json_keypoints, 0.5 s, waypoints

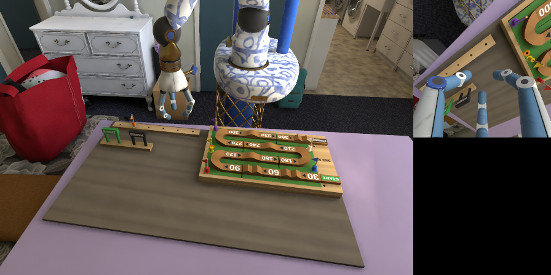R 350 -246 133, 1 1 -100, 94 34 1, 46, tips 0 -31 147, 27 15 146, -27 15 147. Base. Camera 1018 -97 594, -76 -5 -65, -7 100 0
{"arm": {"points": [349.0, -247.8, 252.9, 319.3, -257.4, 132.5, 380.8, -234.9, 133.4], "thumb": [0.0, -30.8, 146.8], "index": [26.5, 15.4, 146.4], "middle": [-26.7, 15.3, 146.7]}, "base": [0.0, 0.0, 0.000]}

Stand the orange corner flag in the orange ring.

{"arm": {"points": [307.7, -381.1, 238.5, 293.7, -410.7, 118.5, 321.3, -351.3, 118.5], "thumb": [0.0, -30.4, 146.8], "index": [25.9, 14.9, 146.3], "middle": [-27.3, 15.5, 146.7]}, "base": [0.0, -0.1, 0.000]}
